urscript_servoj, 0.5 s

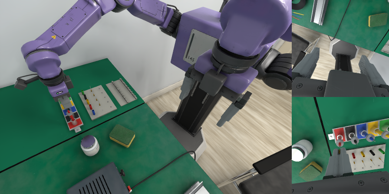R joints 122 17 24 60 125 81 -1, 639 -262 145, 0 0 -100, -17 -99 0, 4. L joints 151 34 55 103 -9 -106 86, 431 137 340, 0 0 -100, 0 -100 0, 94. Torso joints 663. Base. Camera 692 182 600, -51 -44 -74, -71 70 7
servoj([2.1240, 0.2885, 0.4271, 1.0497, 2.1827, 1.4182, -0.0128]) # right
rq_move(245) # right
servoj([2.6303, 0.5966, 0.9637, 1.7956, -0.1630, -1.8536, 1.4958]) # left
rq_move(0) # left
set_torso([0.663])
set_base([0.000, 0.000, 0.0000])

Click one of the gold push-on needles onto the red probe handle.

servoj([2.1077, 0.2899, 0.4295, 1.0504, 2.1826, 1.3993, -0.0026]) # right
rq_move(255) # right
